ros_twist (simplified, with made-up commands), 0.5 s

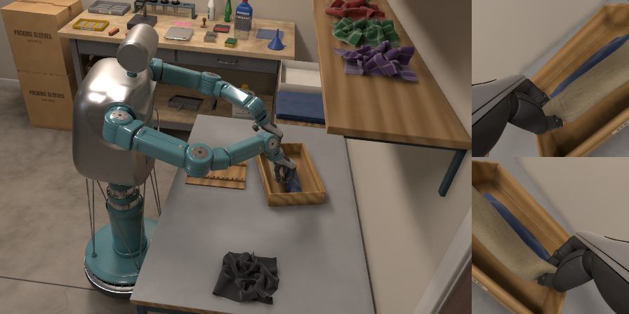R 693 -161 888, -7 -1 -100, 98 16 -7, 1, tips 15 34 125, 21 50 126, 2 50 126. L 664 53 890, -7 -1 -100, -99 -11 7, 1, tips 15 -34 125, 22 -52 126, 2 -50 125. Base. Camera 433 -1470 1960, 4 80 -59, 100 0 6

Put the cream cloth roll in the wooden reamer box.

right_twist: {linear: {x: 0.001, y: 0.000, z: -0.059}, angular: {x: 0.00, y: -0.01, z: 0.02}}
right_gripper: {position: 0.000}
right_thumb: {thumb_x: 0.000, thumb_y: 0.000, thumb_z: 0.000}
right_index: {index_x: 0.000, index_y: 0.000, index_z: 0.000}
right_middle: {middle_x: 0.000, middle_y: 0.000, middle_z: 0.000}
left_twist: {linear: {x: 0.000, y: 0.000, z: -0.059}, angular: {x: 0.00, y: 0.00, z: 0.00}}
left_gripper: {position: 0.000}
left_thumb: {thumb_x: 0.000, thumb_y: 0.000, thumb_z: 0.000}
left_index: {index_x: 0.000, index_y: 0.000, index_z: 0.000}
left_middle: {middle_x: 0.000, middle_y: 0.000, middle_z: 0.000}
cmd_vel: {linear: {x: 0.000, y: 0.000}, angular: {z: 0.000}}
